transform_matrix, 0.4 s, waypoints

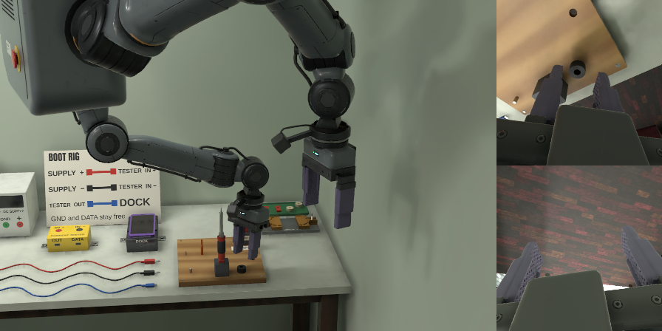R 350 -404 410, 0 0 -100, 0 -100 0, 94. L 438 98 68, -11 -4 -99, 41 -91 -1, 38. Base. Camera -292 -1397 948, 41 84 -36, 90 -44 0
right matrix: 1.000 0.000 0.000 0.350 0.000 -1.000 0.000 -0.404 0.000 0.000 -1.000 0.410; gripper: 0.094
left matrix: 0.903 0.414 -0.113 0.438 0.412 -0.910 -0.040 0.098 -0.119 -0.011 -0.993 0.068; gripper: 0.038
base: 0.000 0.000 0.000

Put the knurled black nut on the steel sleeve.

left matrix: 0.903 0.414 -0.114 0.433 0.411 -0.910 -0.048 0.098 -0.123 -0.003 -0.992 0.029
